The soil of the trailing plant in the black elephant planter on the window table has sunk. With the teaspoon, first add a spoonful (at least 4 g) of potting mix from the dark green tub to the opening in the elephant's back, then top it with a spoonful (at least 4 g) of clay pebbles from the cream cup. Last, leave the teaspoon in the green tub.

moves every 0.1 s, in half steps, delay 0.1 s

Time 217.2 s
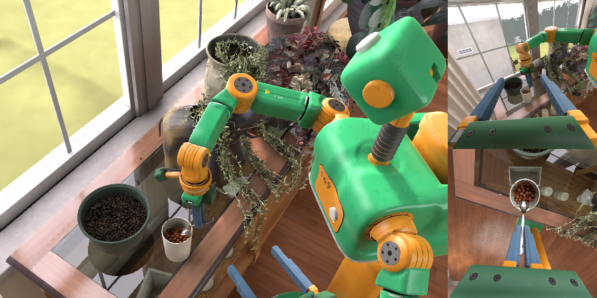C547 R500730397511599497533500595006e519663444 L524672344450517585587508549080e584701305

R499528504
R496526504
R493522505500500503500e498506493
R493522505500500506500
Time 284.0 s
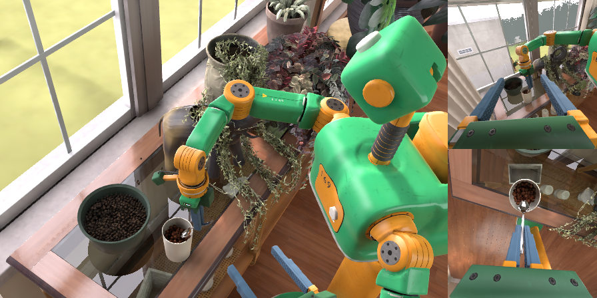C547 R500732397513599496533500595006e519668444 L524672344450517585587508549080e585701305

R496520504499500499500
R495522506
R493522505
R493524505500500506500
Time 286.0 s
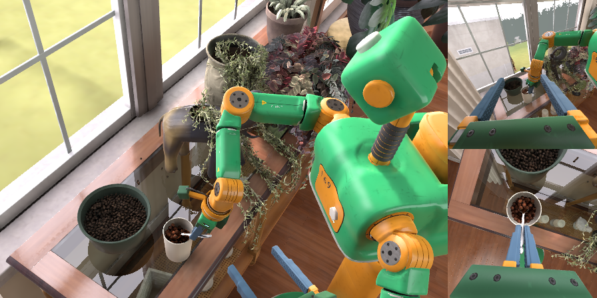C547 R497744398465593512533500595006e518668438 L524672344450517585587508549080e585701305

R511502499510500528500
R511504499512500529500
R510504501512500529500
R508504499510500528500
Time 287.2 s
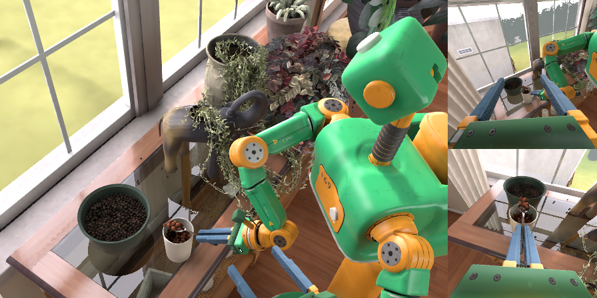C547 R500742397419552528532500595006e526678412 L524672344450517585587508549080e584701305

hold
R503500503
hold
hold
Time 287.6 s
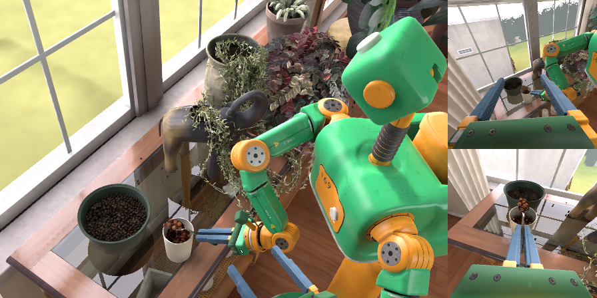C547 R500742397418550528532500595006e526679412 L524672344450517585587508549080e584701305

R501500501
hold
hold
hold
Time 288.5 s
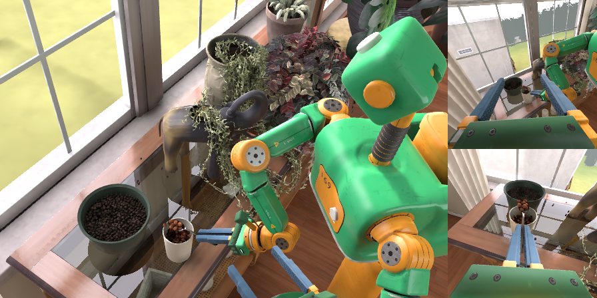C547 R500742397418550528532500595006e526679412 L524672344450517585587508549080e584701305

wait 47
R501500501501500499500
R503500503505502497500
R504498504509502492500
R504498504518502486500
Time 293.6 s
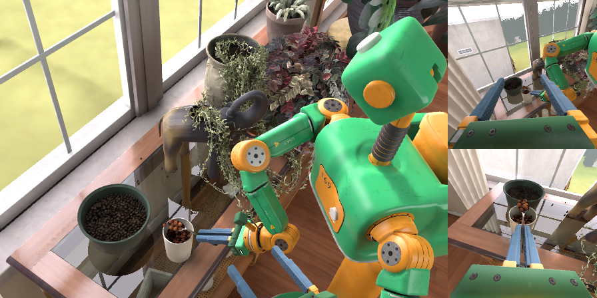C547 R500742397420551531533496594006e526678411 L524672344450517585587508549080e584701305

R504498504524504482500
R504496504529504480500
R505496507527504479500
R506498505527502479500
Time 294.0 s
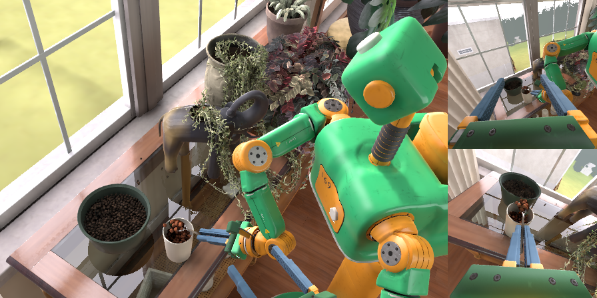C547 R501742398429556543533473590006e527677409 L524672344450517585587508549080e584701305

R506498505529502480500
R506496505529500480500
R505496507528500477500
R503496505528500477500
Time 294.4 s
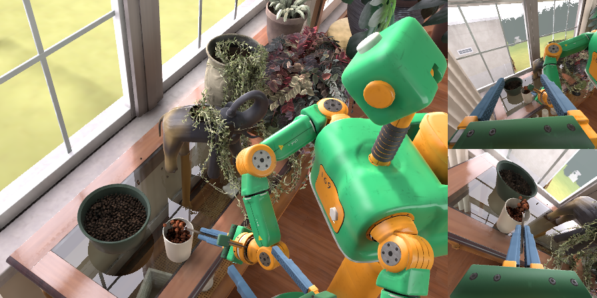C547 R502741398438556556528449582006e529678406 L524672344450517585587508549080e584701305

R503498505526498480500
R504498504520498486500
R504498504515498489500
hold
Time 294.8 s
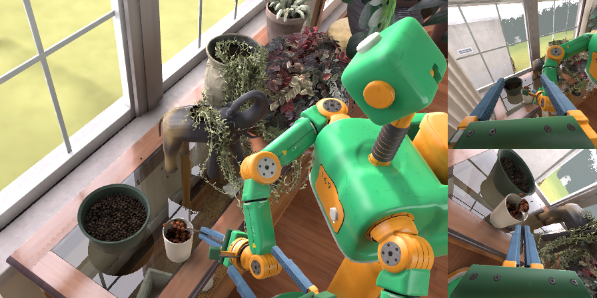C547 R503741399445553564520433572006e532680403 L524672344450517585587508549080e584701305

hold
R502500504500500500500
hold
hold
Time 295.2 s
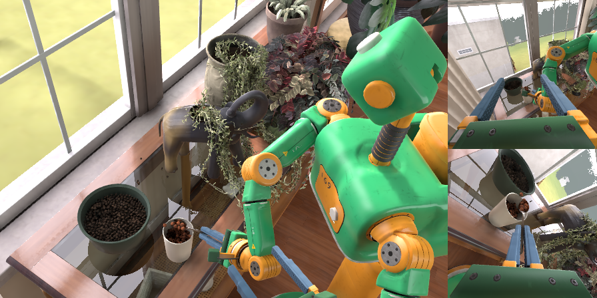C547 R503741399445553564520433572006e532681403 L524672344450517585587508549080e584701305

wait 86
R499498501495500503500
R499496501488500508500
R495494503481502515500
R493494502474502520500
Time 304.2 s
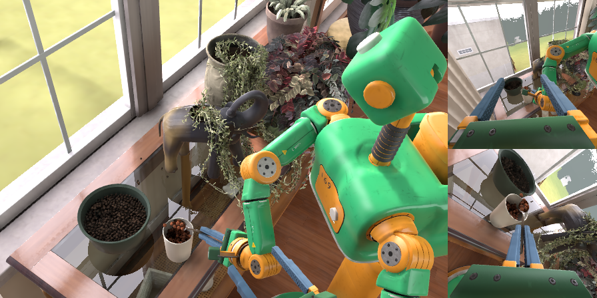C547 R502740399443555561522438576006e530679405 L524672344450517585587508549080e584701305

R490494502470500522500
R490494502469500523500
R489492504469500523500
R489494504470500522500
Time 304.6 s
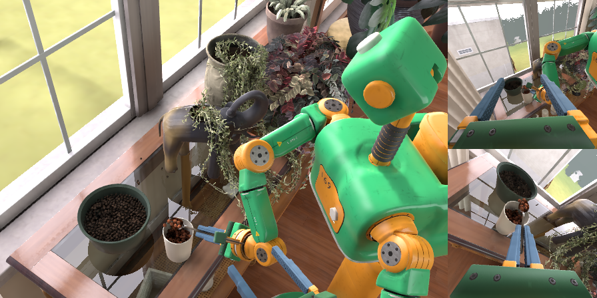C547 R500739399434557549530461587006e526675410 L524672344450517585587508549080e584701305

R486496504470500522500
R485498502471498520500
R480500504475498516500
R476502506480498514500
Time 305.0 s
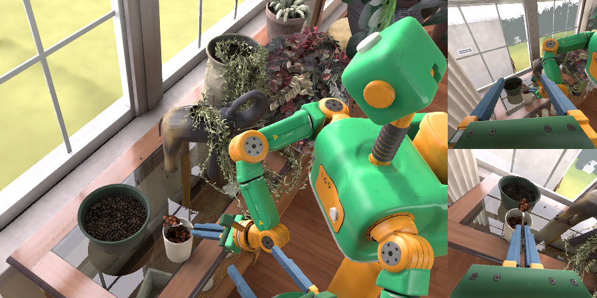C547 R496739399424556535533487593006e524674415 L524672344450517585587508549080e584701305

R473506506484498512500
R475508504486498509500
R482508505491498508500
R492508503495498503500
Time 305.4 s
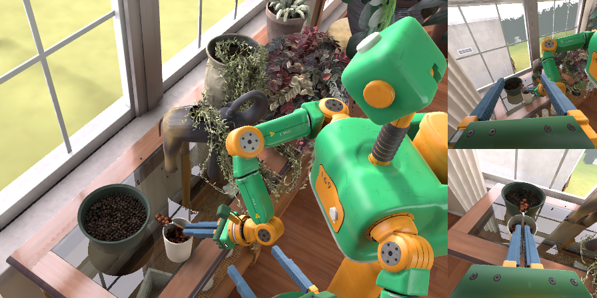C547 R491740399421553529533498594006e522675418 L524672344450517585587508549080e584701305

R497512503
R500514503
R504510501
R507504501
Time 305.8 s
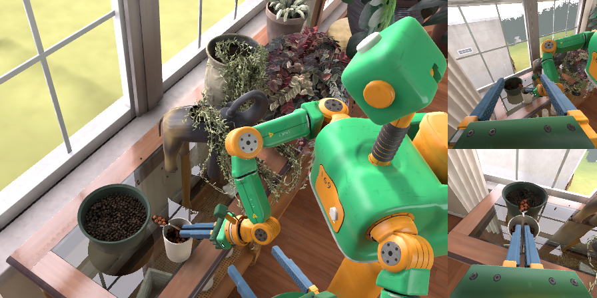C547 R490743399420553528532500595006e523676418 L524672344450517585587508549080e584701305

R513502498
R520502496
R522500496
R522498496
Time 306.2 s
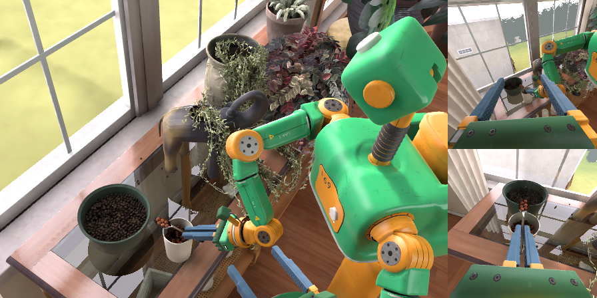C547 R493743398420553528532500595006e523677417 L524672344450517585587508549080e584701305

R525496496500500503500
R530492497500500506500
R525490498500500506500
R521490500502500504500
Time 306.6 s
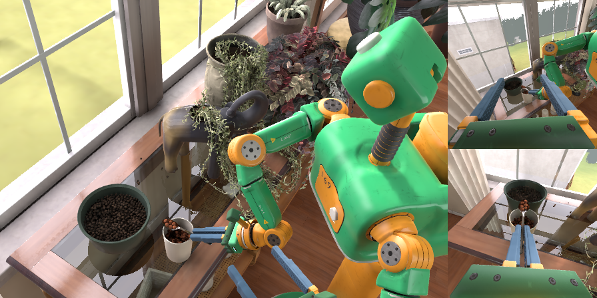C547 R498742397419551527532500595006e525678414 L524672344450517585587508549080e584701305

hold
hold
R501500501
hold
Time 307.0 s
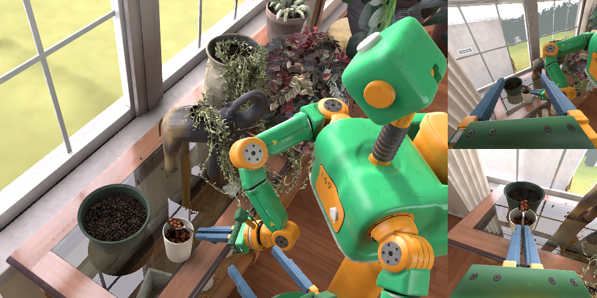C547 R500741397418550528532500595006e525679413 L524672344450517585587508549080e584701305

hold
hold
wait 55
R502496507500502500500
R504490511500506500500
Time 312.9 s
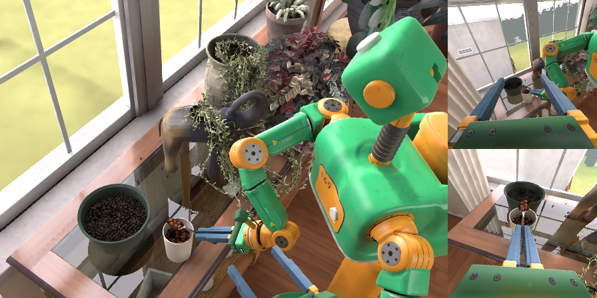C547 R500741397418550528532500595006e525679413 L524672344450517585587508549080e584701305

R503484518500510500500
R504478525500512500500
R503470532500516500500e495474506
R504464538500520500500e496462502
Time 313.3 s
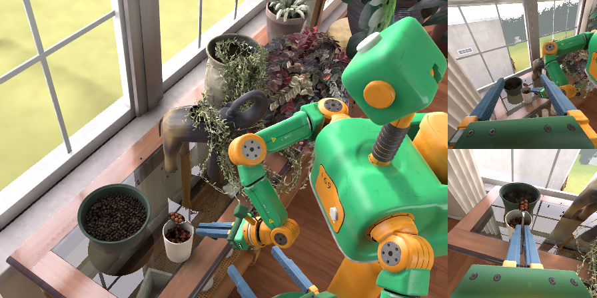C547 R500737401421551533538500592006e524675415 L524672344450517585587508549080e584701305

R504460544500524500500e498460506
R504458546501526501500e496456510
R503456551501530501500e499450510
R503458554500532500500e505446507
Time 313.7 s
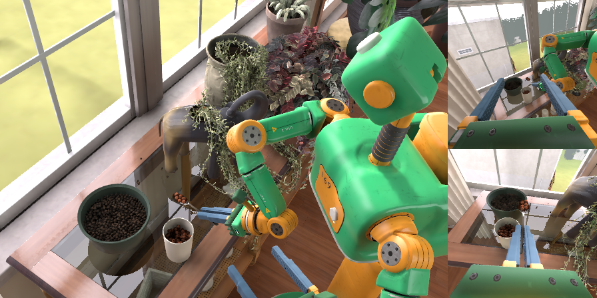C547 R500729409427551546553500585006e523665417 L524672344450517585587508549080e584701305

R505460552500532500500e505446512
R502460552500532500500e505448518
R499462552500534500500e505460518
R499466552500536500500e502470525
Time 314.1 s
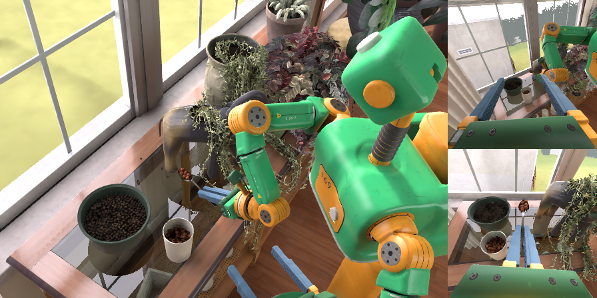C547 R500720420439552560570500571006e524655421 L524672344450517585587508549080e584701305

R496468553500538500500e498480530
R495470554500538500500e496486531
R493472553500538500500
R493472550499538501500
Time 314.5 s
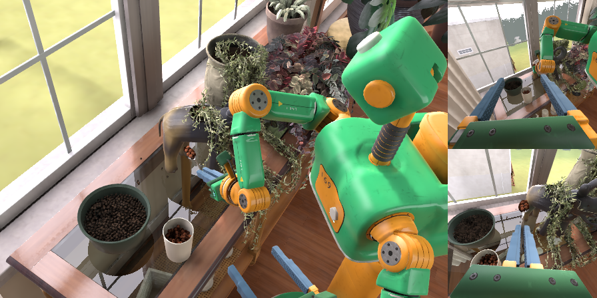C547 R499714430458553574587500549006e523651428 L524672344450517585587508549080e584701305

R492474552497538500500
R492476552497538500500
R490478553499538501500
R490480553499538501500
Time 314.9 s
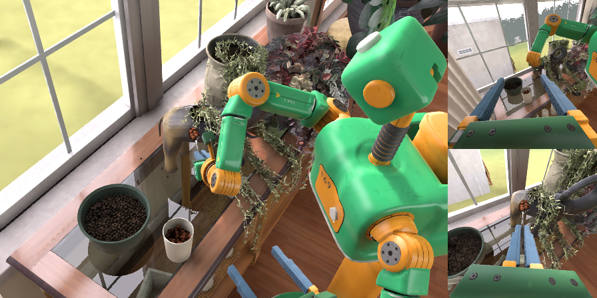C547 R497709440481555581597500522006e523651435 L524672344450517585587508549080e585701305

R490482553497538500500
R489484555496536502500
R489490552496534502500
R490496547495532503500
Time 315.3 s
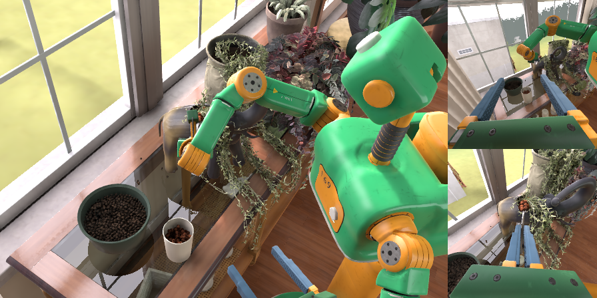C547 R494705451505558581600500495006e522652441 L524672344450517585587508549080e585701305

R491502543490530505500
R493504542488526505500
R495506539485524505500
R495506533483522507500
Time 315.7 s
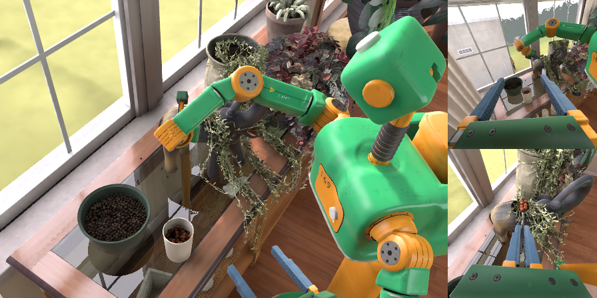C547 R492706460521565573596500473006e521655445 L524672344450517585587508549080e585701305

R495500527482520508500
R494496522481518510500
R494492516481516510500
R494488513479514511500
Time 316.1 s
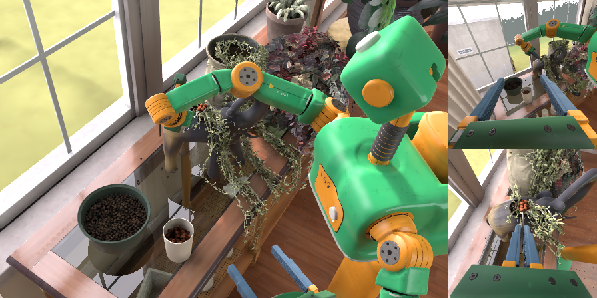C547 R490706465527576559591500459006e522655449 L524672345450517585587508549080e585701305

R497484513477514514500
R499484513475514516500
R501484514475514516500
R499486513477512514500
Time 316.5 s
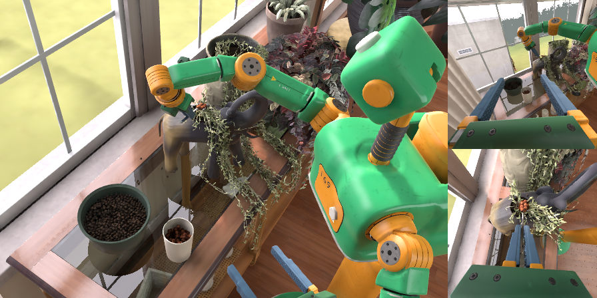C547 R489702467525587542586500449006e525652456 L524672345450517585587508549080e585701305

R501486511480510514500
R503488508482510514500
R503492505486506509500
R504496504490504505500
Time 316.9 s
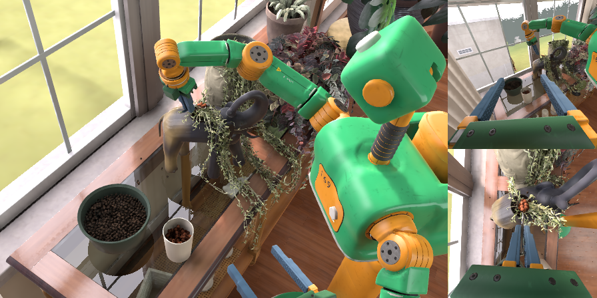C547 R489699470518595527582501443006e528650463 L524672345450517585587508549080e584701305

R503498503
hold
hold
hold
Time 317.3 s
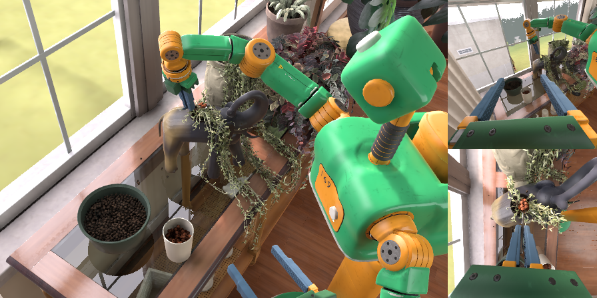C547 R489699470517596524581500442006e529651463 L524672345450517585587508549080e585701305

hold
hold
R504500498
R505500497
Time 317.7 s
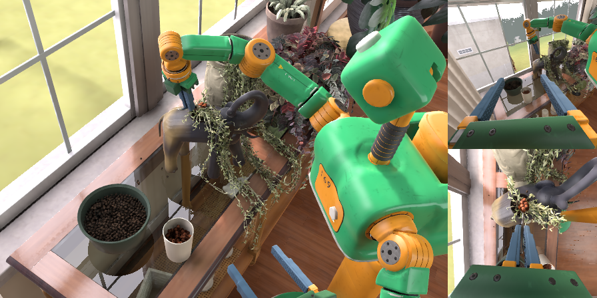C547 R489699470517596524581500442006e529651463 L524672345450517585587508549080e585701305

hold
hold
hold
hold
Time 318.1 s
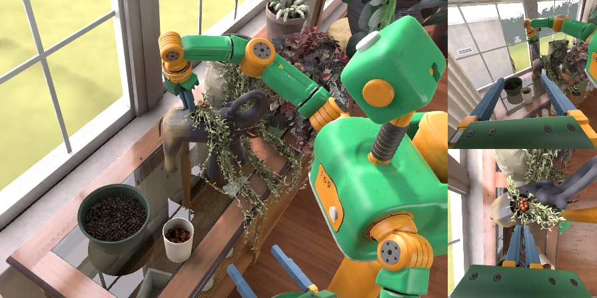C547 R489699470517596524581500442006e529650464 L524672345450517585587508549080e585701305

hold
hold
hold
hold
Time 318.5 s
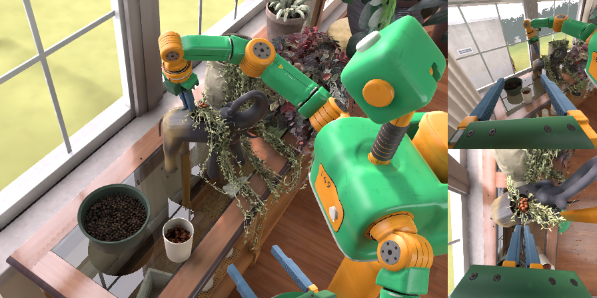C547 R489699470517596524581500442006e529650464 L524672345450517585587508549080e585701305

hold
hold
hold
hold
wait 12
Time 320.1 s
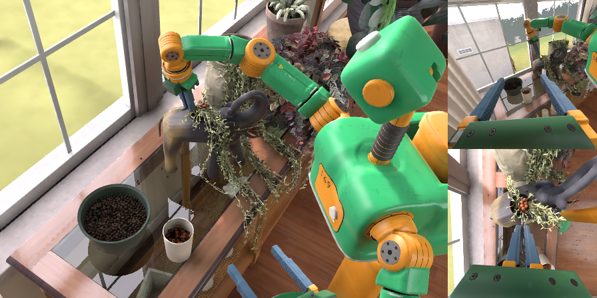C547 R489699470517596524581500442006e529650464 L524672345450517585587508549080e585701305

hold
hold
hold
hold
